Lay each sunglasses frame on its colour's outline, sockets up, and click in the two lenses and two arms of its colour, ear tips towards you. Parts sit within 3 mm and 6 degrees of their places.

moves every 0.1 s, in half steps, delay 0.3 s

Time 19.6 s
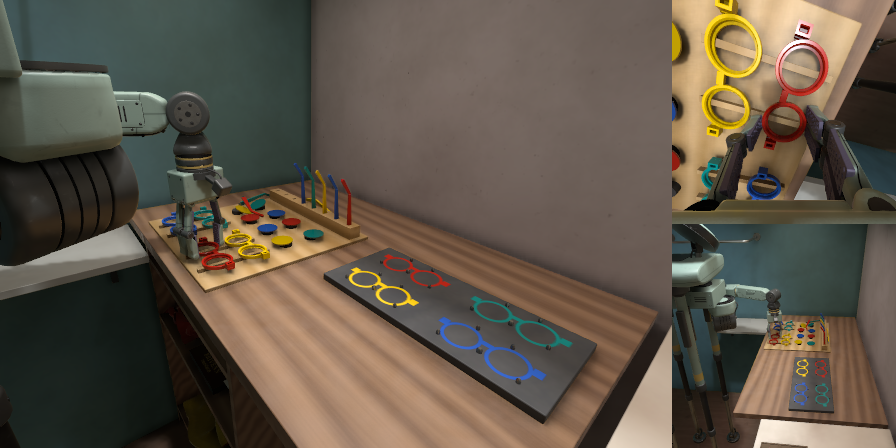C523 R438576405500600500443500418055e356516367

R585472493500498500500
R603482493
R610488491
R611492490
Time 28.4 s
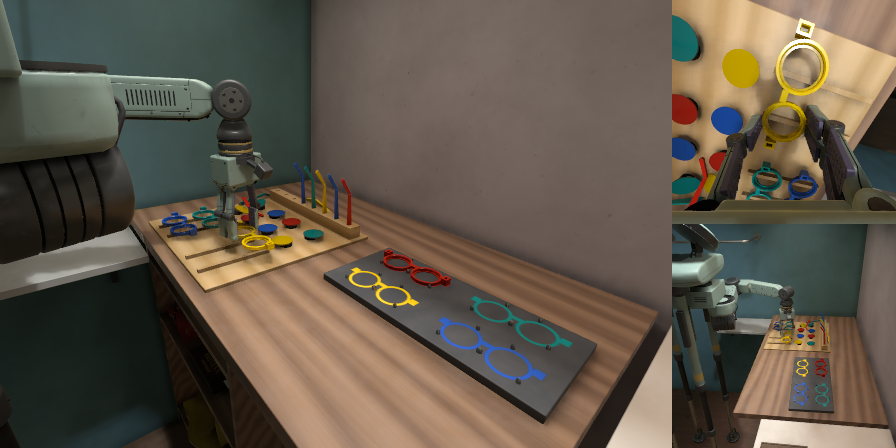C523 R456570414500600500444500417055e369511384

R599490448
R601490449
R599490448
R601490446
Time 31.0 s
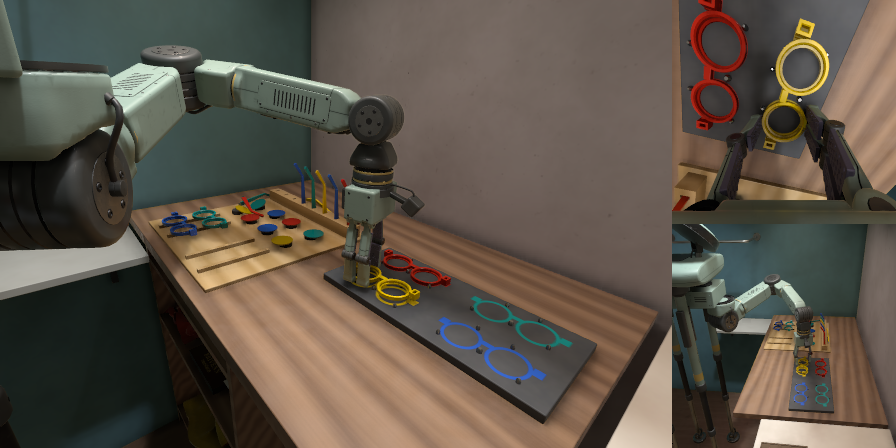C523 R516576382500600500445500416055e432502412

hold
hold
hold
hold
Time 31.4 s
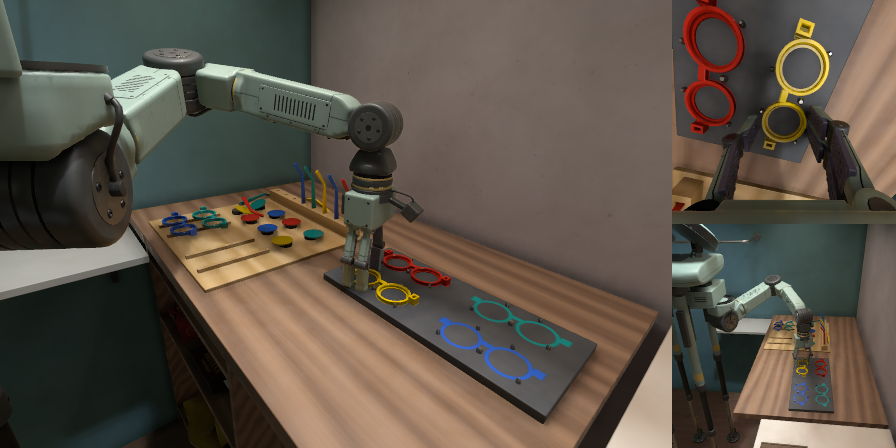C523 R516577382500600500445500416064e432503412

R500494500
R499486502
R490472505
R478462510
R454462524500504500500
R426468537500508500500
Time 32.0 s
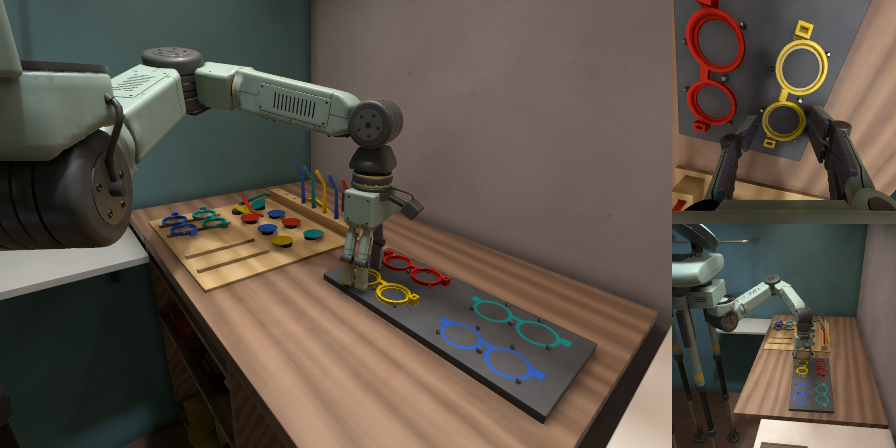C523 R516575382500600500445500416064e431502411

R410480547500508500500
R406488549500508500500
R403492549500508500500
R403492549500508503500
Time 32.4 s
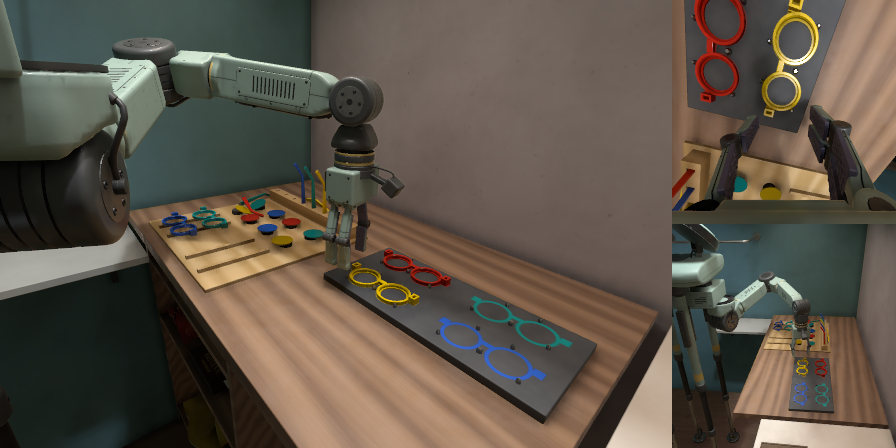C523 R504568388500600500442500418064e413500408

R403492549500508503500e404520455
R403492549499508502500
R403492549500508500500
R401492552502508501500
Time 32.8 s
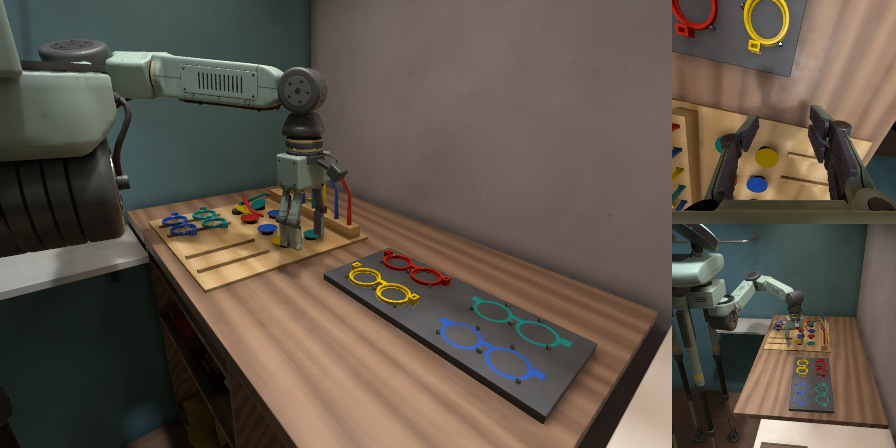C523 R484566399500600500437500422064e390503399

R402492551502508501500
R406492549500508503500
R403492549499508502500
R402492551500508500500
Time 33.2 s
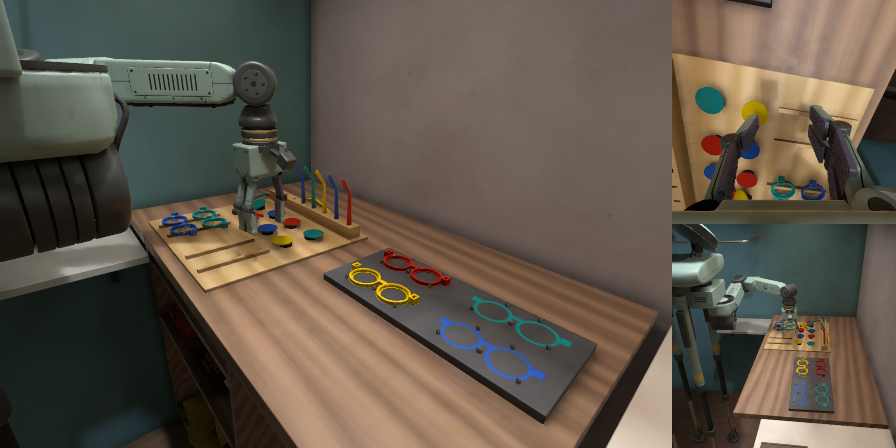C523 R462564410501600500433501426064e373508387

R403492549502508501500
R406494549502508501500
R405494550500508503500
R406496549500508503500
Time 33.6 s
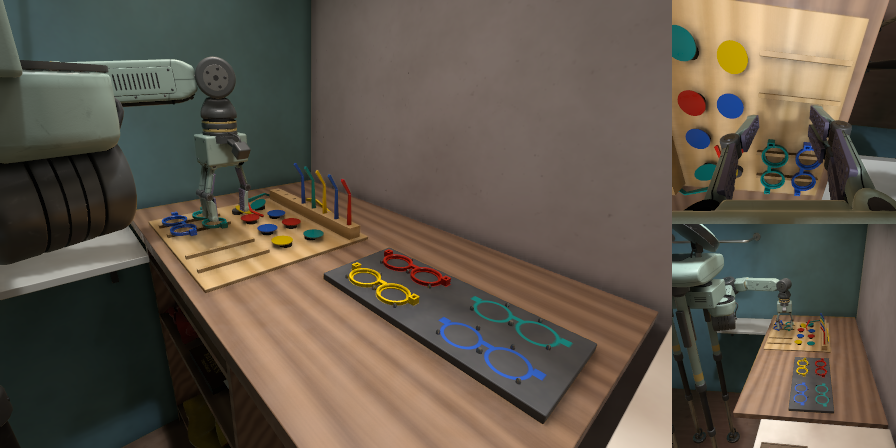C523 R442562420501600500428501430064e362512375

R410502547502506501500
R421512540500506500500
R444524529
R467532517502502501500
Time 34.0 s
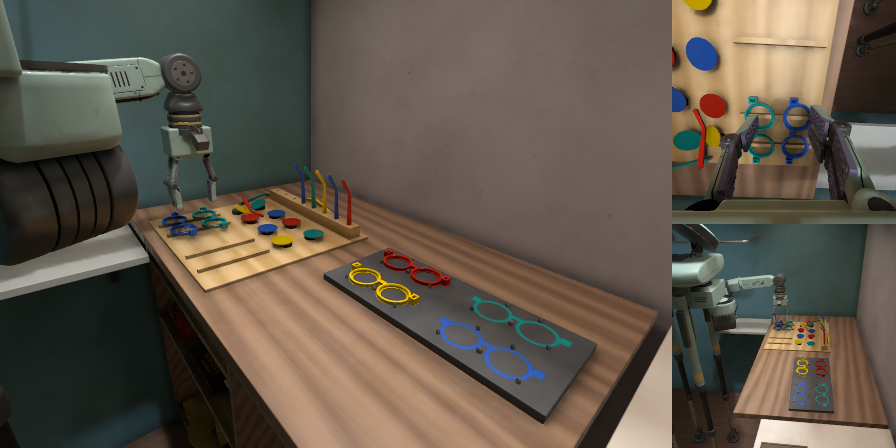C523 R421561431500600500424500435064e357514368

R488528508
R497516503
hold
R501502498
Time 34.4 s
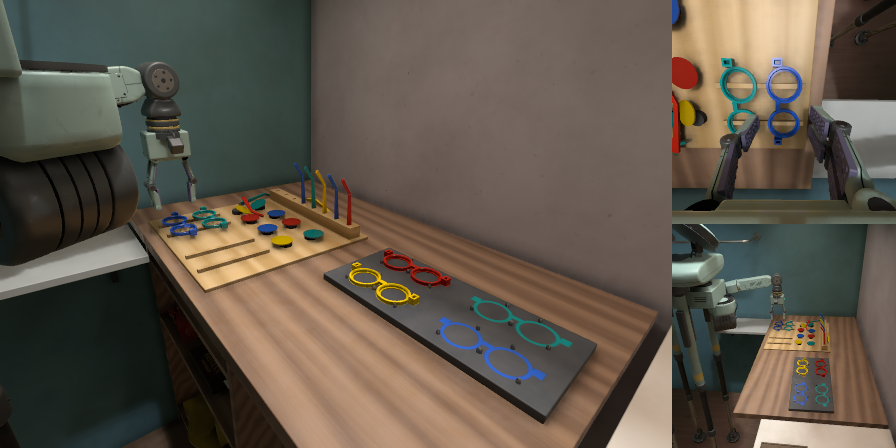C523 R411566436501600500423500437064e356518366

hold
hold
R500502500
R500508500
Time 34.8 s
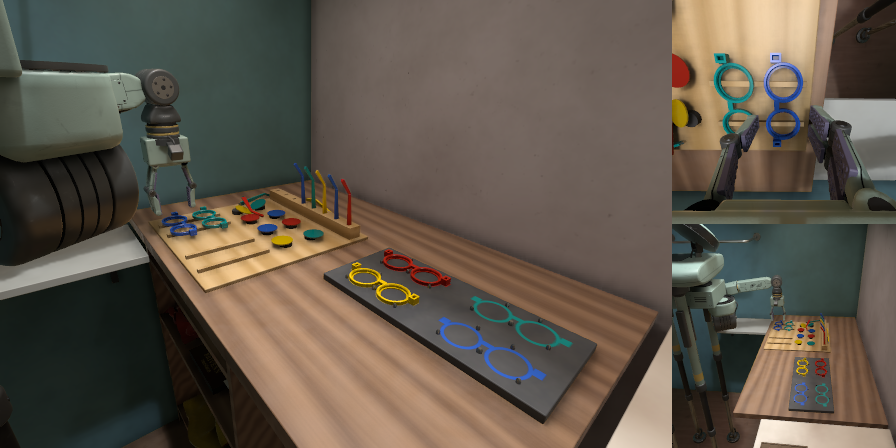C523 R411568437500600500423500437064e356518366

R500518500
R498528499
R500534497500502500500
R501532498
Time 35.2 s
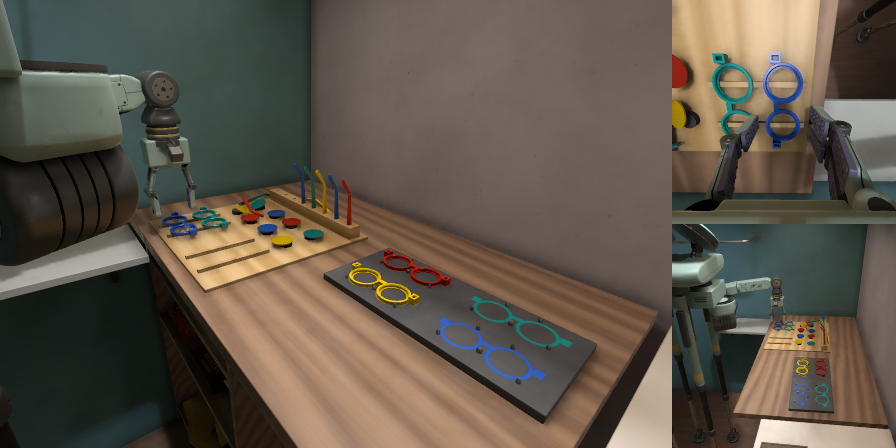C523 R411569436500600500423500437064e356518366

R500524500
R500512500500500500482
hold
R502502501
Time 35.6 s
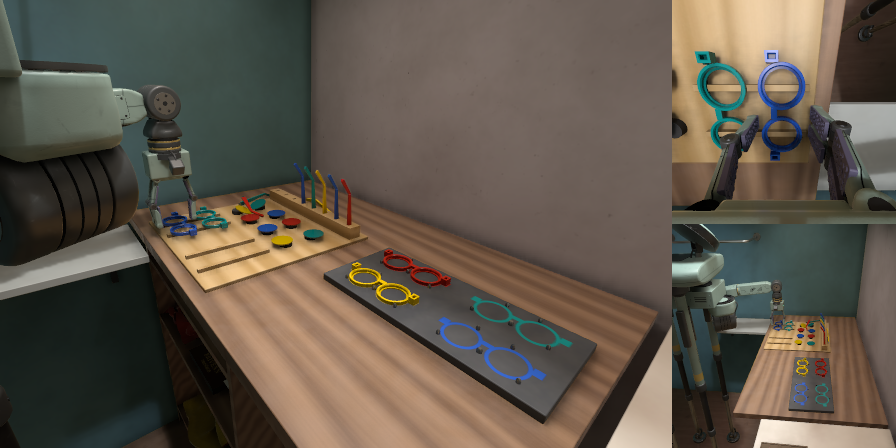C523 R411576436500600500422500437064e355522365

hold
R502500501
hold
R500500500500500500495
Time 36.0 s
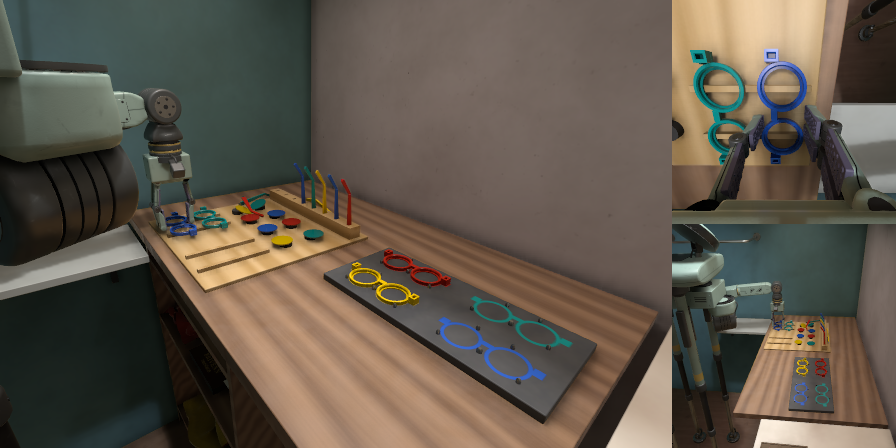C523 R411577436500600500422500437051e355522365

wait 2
R500494500
R501486498
R511472493
R524462484
R550466466
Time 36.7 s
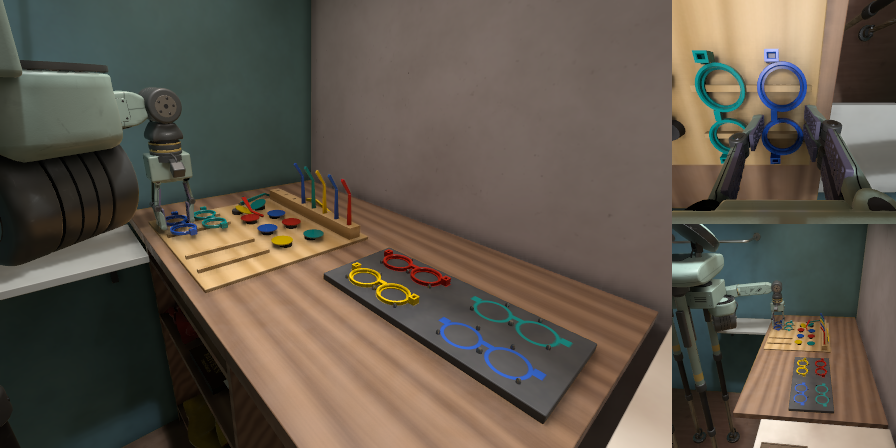C523 R411575436500600500422500437050e355522365

R574474450
R588484443
R593490437498498499500
R593496437
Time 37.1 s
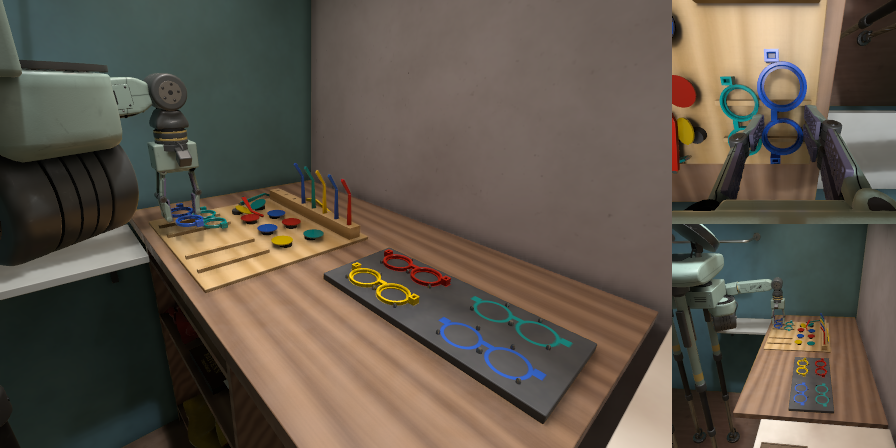C523 R418569431500600501422500437050e356518366

R593496437
R594496438
R596496437
R593496437
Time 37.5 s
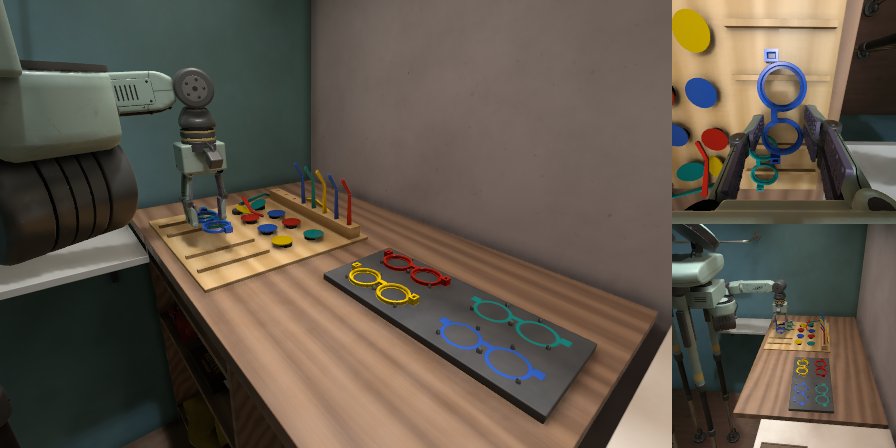C523 R440567416500600500423500436050e361514374

R591496439
R594496438
R596496437
R596494437
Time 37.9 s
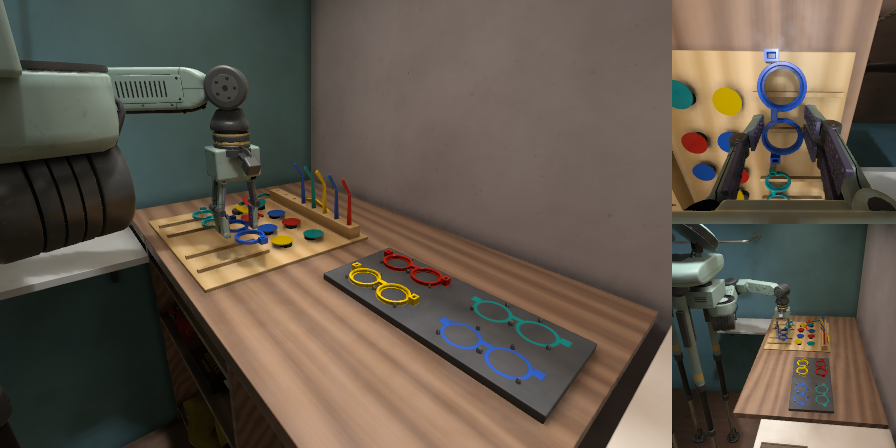C523 R457566404500600500423500437050e368511383

R594496438500498500500
R596496437
R593496440
R591494439
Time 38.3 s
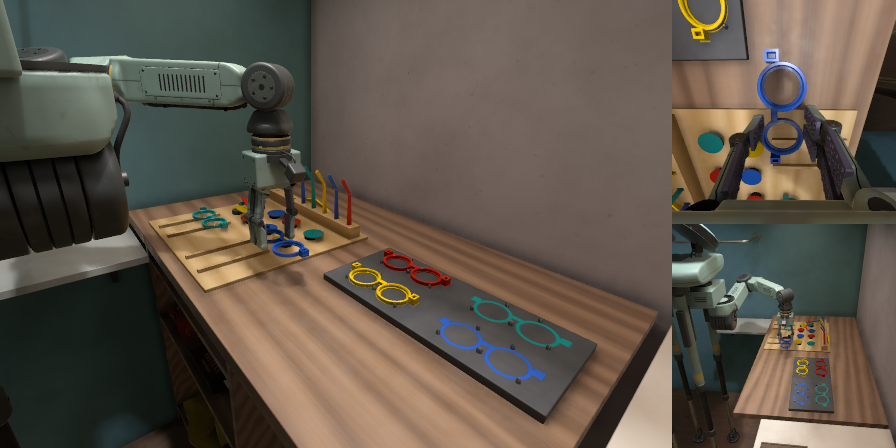C523 R480565389499600500423500436050e391503400

R594494438
R596496437
R596496437
R596496437e627510511
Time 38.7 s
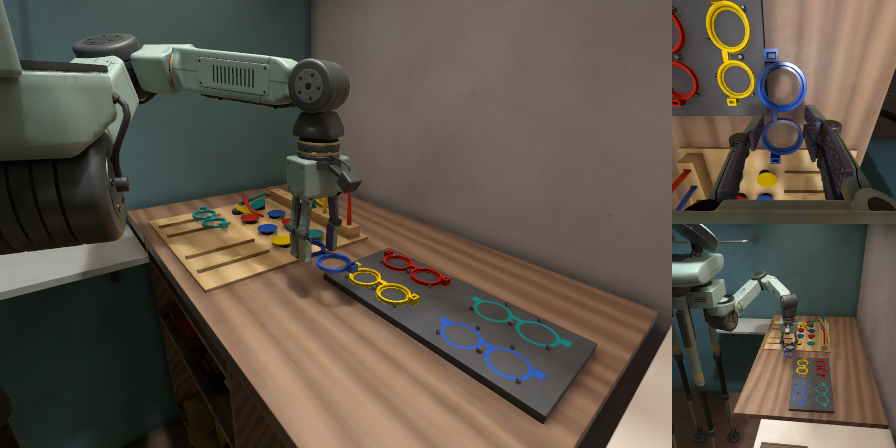C523 R500564376499600500423500436050e416498408

R594494438e625528507
R591496439
R591496439
R594498438500498497500
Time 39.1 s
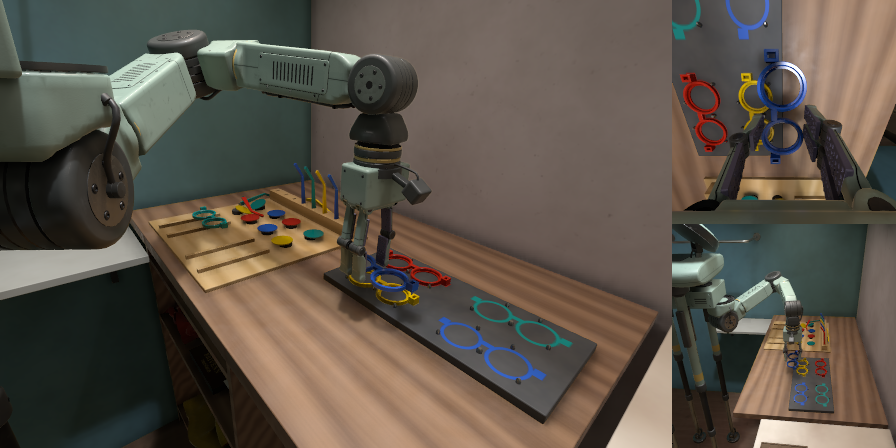C523 R520563362499600500423500436050e444498410

R591500439
R585510443
R571520453
R546528471
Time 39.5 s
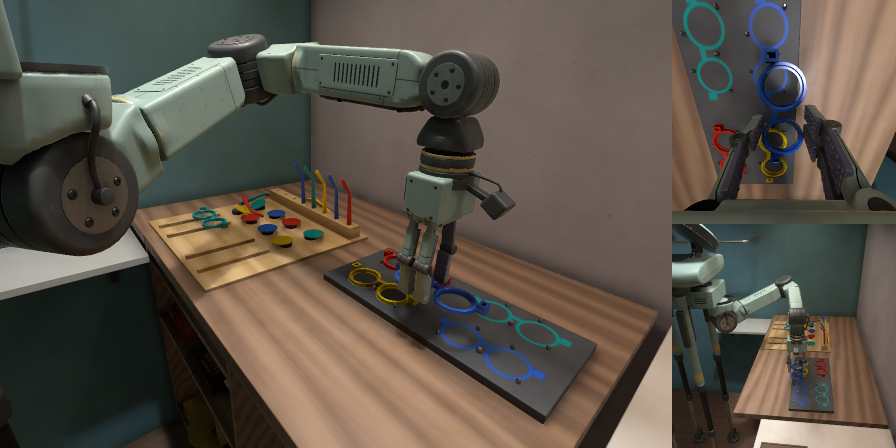C523 R537563350499600500424500435050e463498406

R520532488
R506528500
R502518501
hold
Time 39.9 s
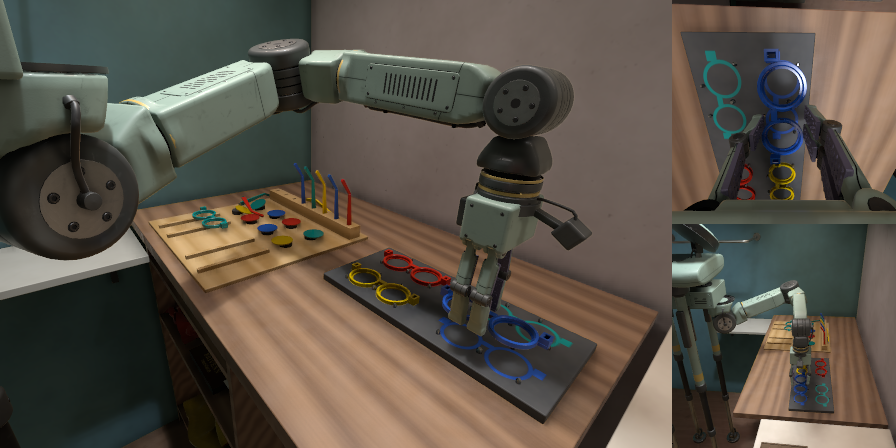C523 R550568341500600500424500435050e481500399

hold
hold
R500502500
R500508500
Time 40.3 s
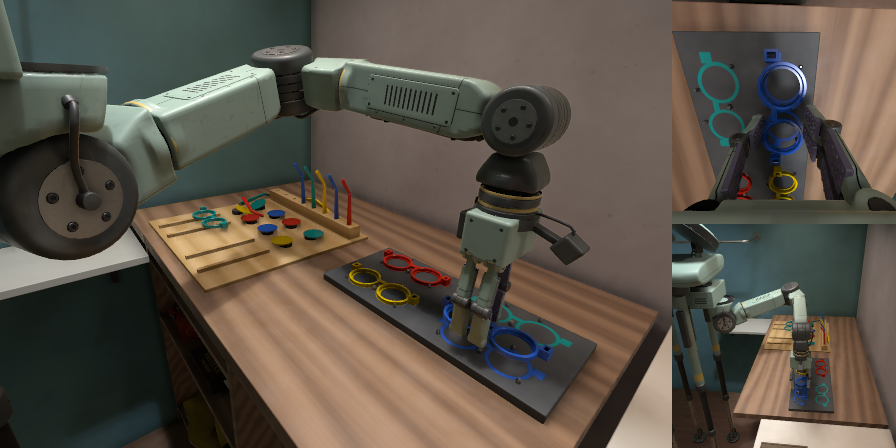C523 R550570342500600500424500435050e481502399

R498516499500502500500
R500524497
R501524498
R500520500
R499514502
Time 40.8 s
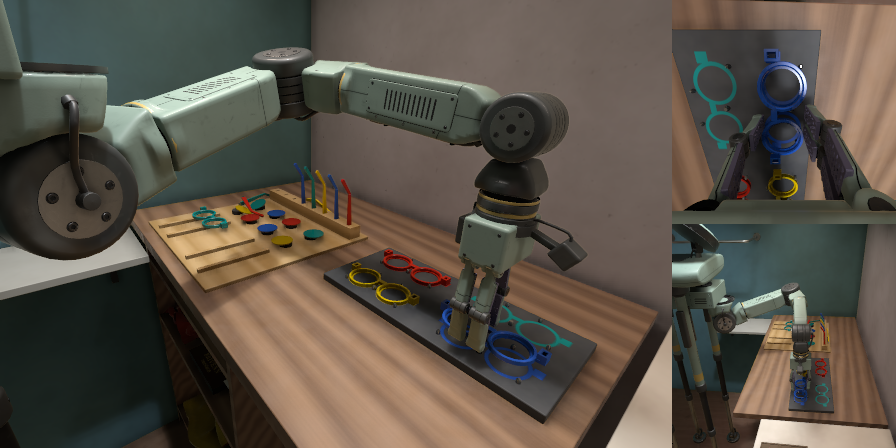C523 R550574341500600500423500436050e481503399

R500510500500500500510
hold
hold
hold
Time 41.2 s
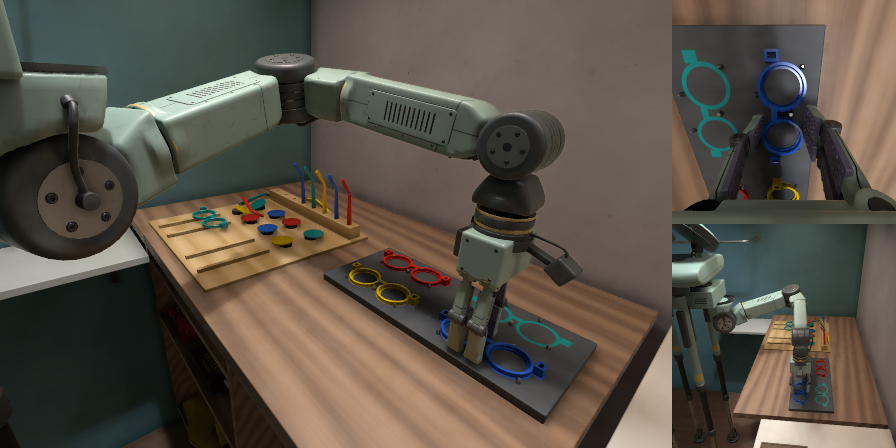C523 R550577341500600500423500436051e482505399

hold
hold
R500494500
R499486502
R491472508
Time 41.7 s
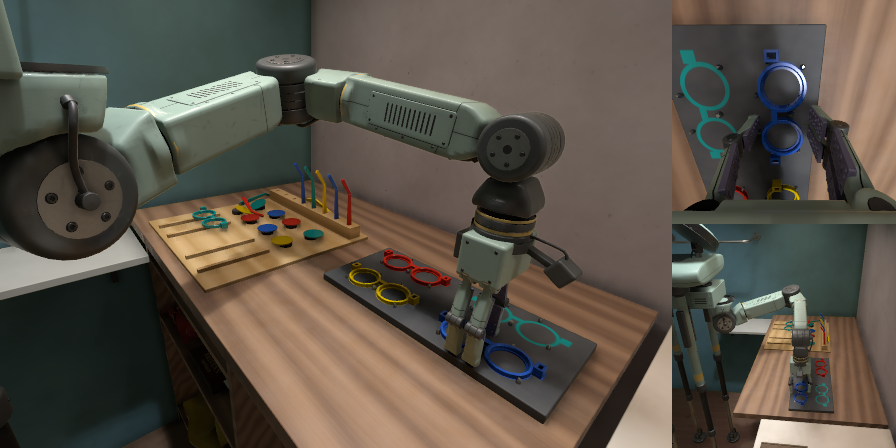C523 R550577341500600500423500436061e482505399

R480460517500498500504
R456462539
R434470556500496500500
R419482568499494502500
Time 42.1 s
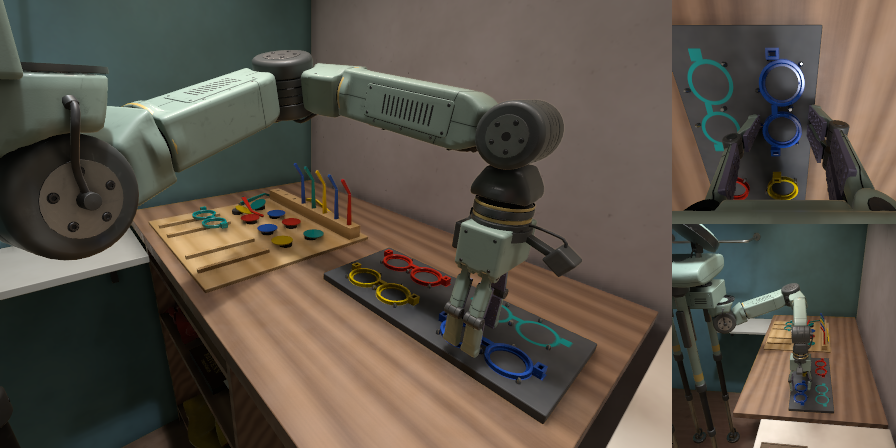C523 R548572343500600500424500435062e479502400

R415490572499494502500
R415494572502496501500
R414496574502496501500
R414494574500494503500
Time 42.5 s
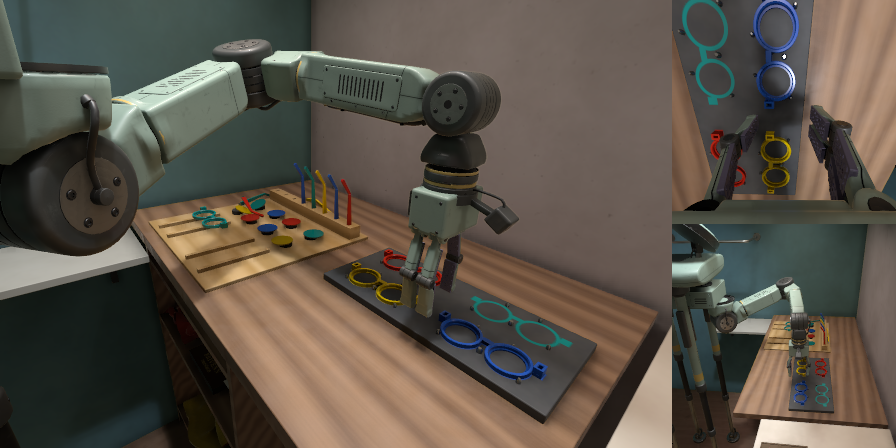C523 R535567354500600500426500433065e464499406

R414494574499494502500
R414494574500494500500
R415496572502494501500
R415496572500494503500
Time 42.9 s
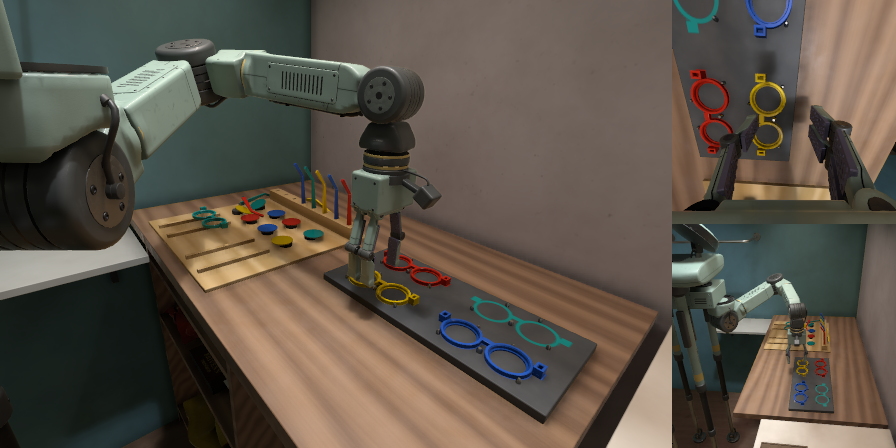C523 R514566372500600500429500430065e432500411

R415496572500496503500
R415494572500496500500
R415494572500494500500
R414494574500494503500
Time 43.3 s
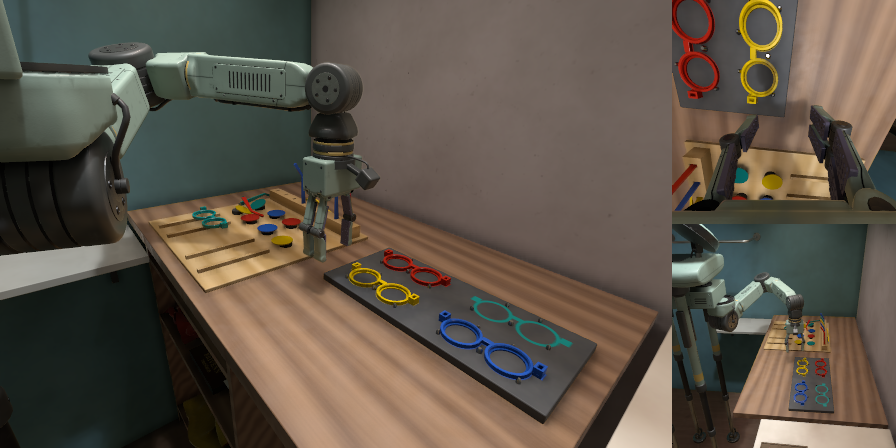C523 R496565388500600500431500427065e408503407

R414494574500494503500
R415494572502494501500
R414494574502494501500
R412494575502494501500
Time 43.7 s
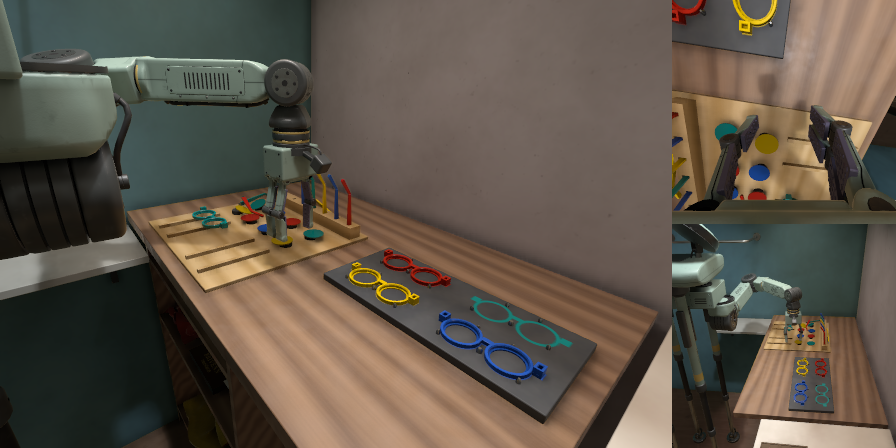C523 R478564403500600499434500425065e388506399

R415496575
R418496572500496500500
R415494572502494501500
R414494574502494501500
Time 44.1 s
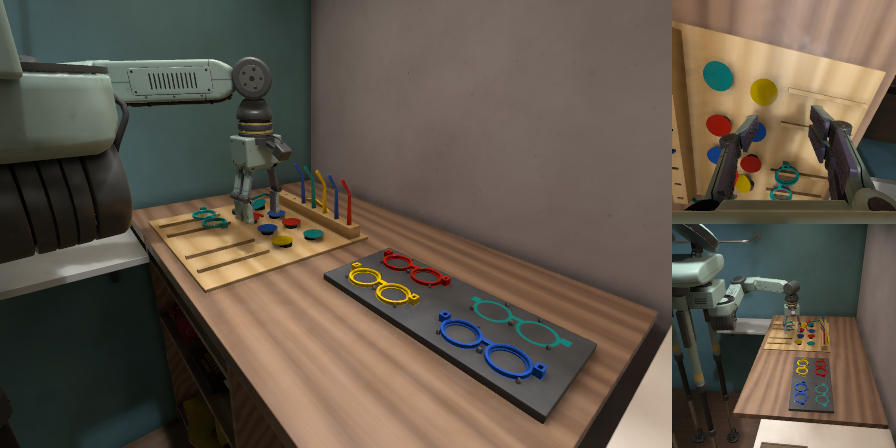C523 R460562419501600500437500422065e375509389

R415496572502494501500
R416496571502494501500
R415496572502494501500
R419504570
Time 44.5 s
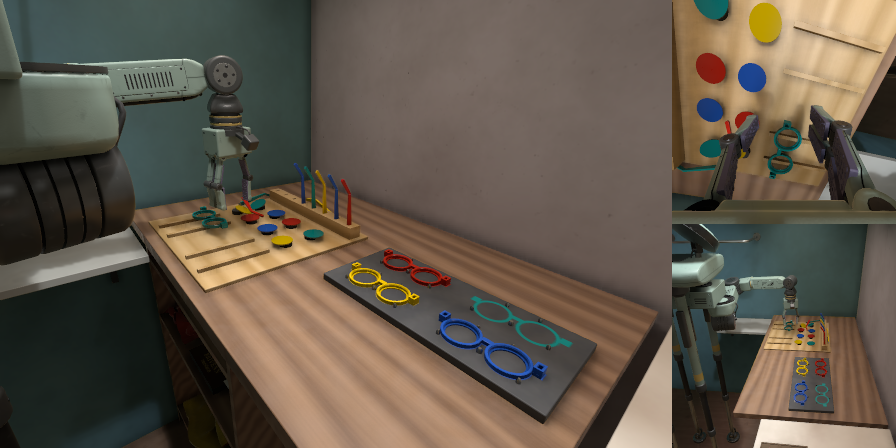C523 R442561435501600500440500420065e368511383

R427514564500496503500
R450526544502496501500
R474532525
R489528509
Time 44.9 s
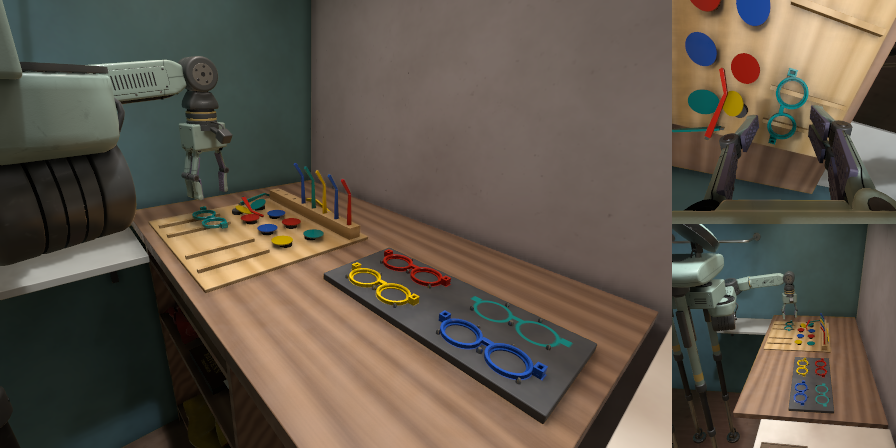C523 R425562449500600500443500418065e367513381

R499518504
hold
hold
hold
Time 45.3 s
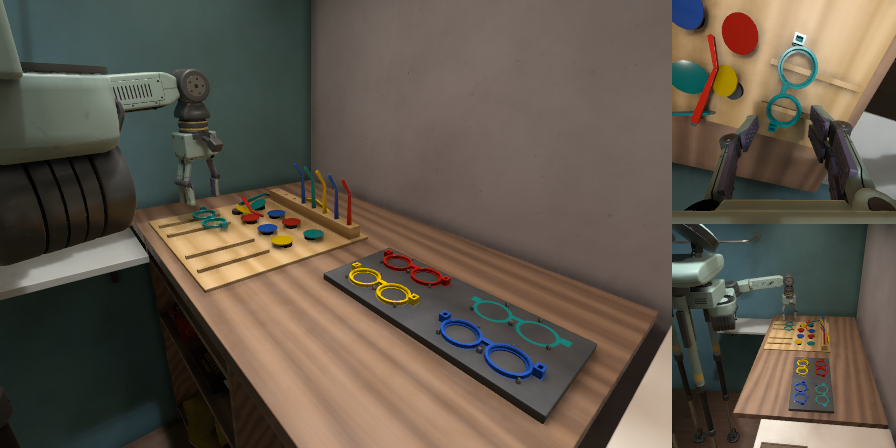C523 R421567453500600500444500417065e366516381

R500504500
R500508500
R498520499
R500530497
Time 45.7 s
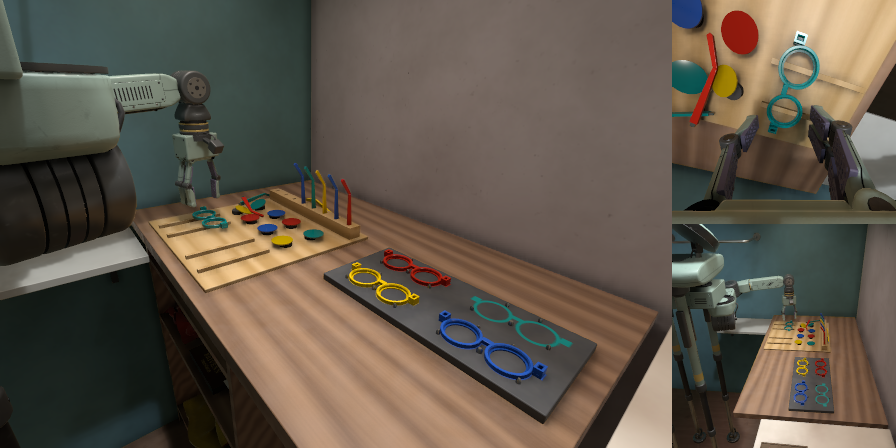C523 R421568453500600500444500417065e366516381

R501534498
R500532500
R499524502
R500514500500500500485
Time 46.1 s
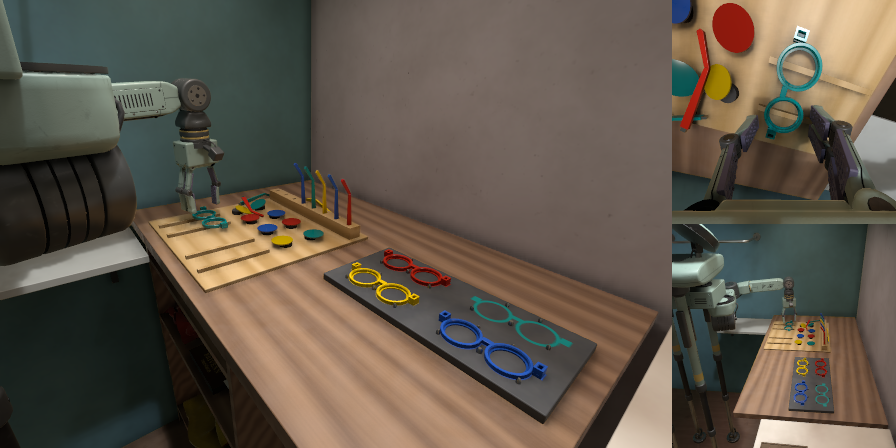C523 R421572452500600500444500417065e366518381

hold
R502500501
hold
hold
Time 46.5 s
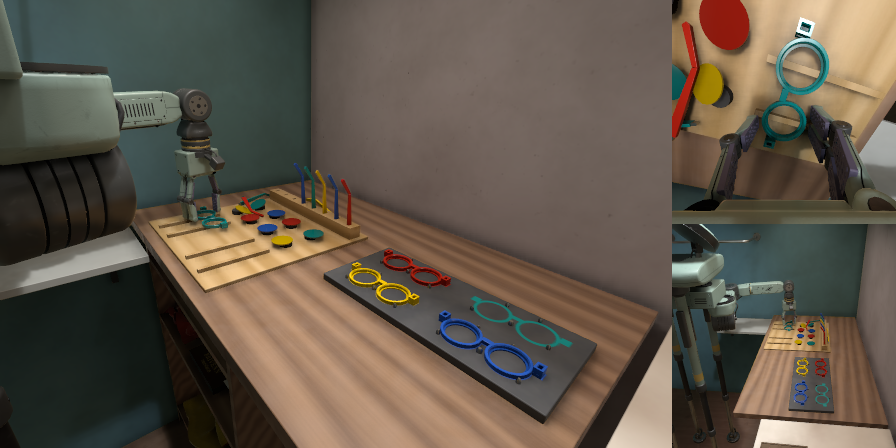C523 R421577453500600500444500417060e365520381

hold
R500500500500500500493
R500500500500500500504
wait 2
R500494500
R503488500
R511474493e503492503
R526462482e505486504
